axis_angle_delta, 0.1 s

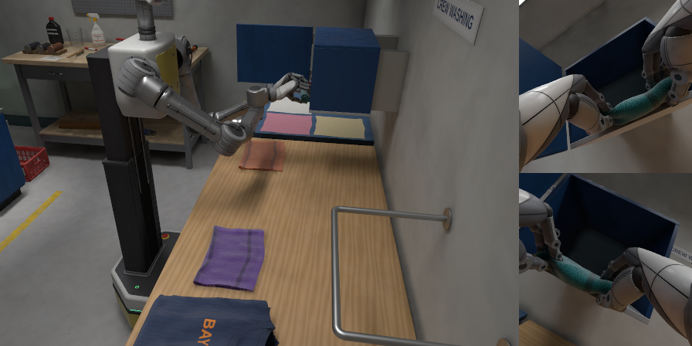R 670 206 1136, 80 27 -54, 55 6 83, 20, tips 15 31 134, 25 67 136, 7 68 136, -11 64 132. L 653 325 1140, 97 -8 -24, -25 -9 -96, 4, tips 17 -39 135, 26 -57 137, 7 -60 137, -11 -56 132. Base. Camera 718 -1504 1749, -13 85 -51, 99 15 1

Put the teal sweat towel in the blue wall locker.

right position: 0.1 0.0 0.2; gripper: 1.1; thumb: 0.1 0.4 0.0; index: 0.0 -0.6 0.0; middle: 0.0 -0.6 -0.1; ring: 0.0 -0.6 0.0
left position: 0.0 0.0 0.0; rotation: -0.06 -1.00 0.04 0.1; gripper: 0.0; thumb: 0.5 -3.7 -1.7; index: -0.6 2.4 -1.1; middle: -0.1 1.4 -0.7; ring: 0.0 0.6 -0.2
base: 0.0 0.0 0.0
